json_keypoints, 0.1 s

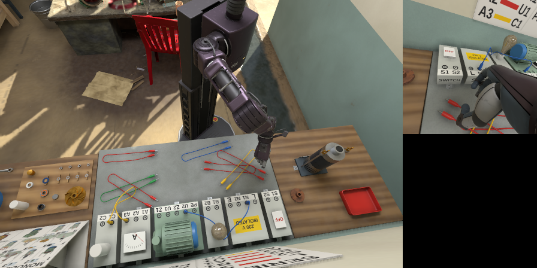R 499 -153 139, 35 13 -93, 36 -93 0, 21, tips 14 17 90, 14 63 91, 6 37 62, -8 34 56, -18 33 50. Base. Camera 488 -614 1026, -31 34 -89, 69 72 3
{"arm": {"points": [457.4, -169.4, 250.4, 492.1, -134.5, 139.1, 506.5, -172.4, 139.1], "thumb": [14.1, 16.6, 90.1], "index": [13.6, 62.7, 91.5], "middle": [5.6, 36.7, 62.1], "ring": [-8.5, 33.6, 55.6], "little": [-18.2, 32.6, 49.5]}, "base": [0.0, 0.0, 0.000]}

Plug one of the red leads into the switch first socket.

{"arm": {"points": [457.8, -169.2, 202.9, 492.5, -134.1, 91.6, 507.2, -172.5, 91.6], "index": [13.6, 62.6, 91.4], "middle": [5.6, 36.7, 62.2], "ring": [-8.5, 33.6, 55.8], "little": [-18.0, 32.9, 49.2]}, "base": [-0.1, -0.1, 0.000]}
